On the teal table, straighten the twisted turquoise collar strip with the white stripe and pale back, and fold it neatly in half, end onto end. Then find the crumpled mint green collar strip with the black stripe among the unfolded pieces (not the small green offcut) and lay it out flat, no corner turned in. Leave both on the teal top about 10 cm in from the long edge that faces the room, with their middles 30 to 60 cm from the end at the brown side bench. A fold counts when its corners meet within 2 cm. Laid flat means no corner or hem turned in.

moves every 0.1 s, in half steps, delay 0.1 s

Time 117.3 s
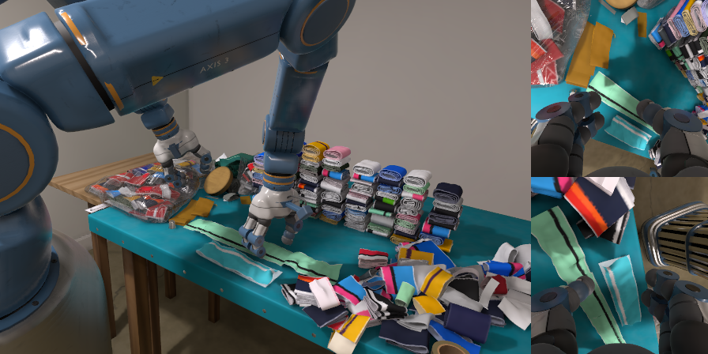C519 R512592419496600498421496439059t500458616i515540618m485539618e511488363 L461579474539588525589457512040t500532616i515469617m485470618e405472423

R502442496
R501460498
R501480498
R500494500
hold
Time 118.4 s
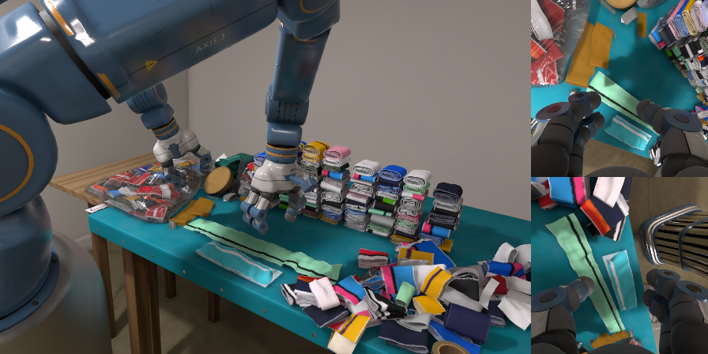C519 R512581418496600497421495439059t500458616i515540617m485540617e510479358 L461579474539588525589457512040t500532616i515469617m485470618e405472423

done
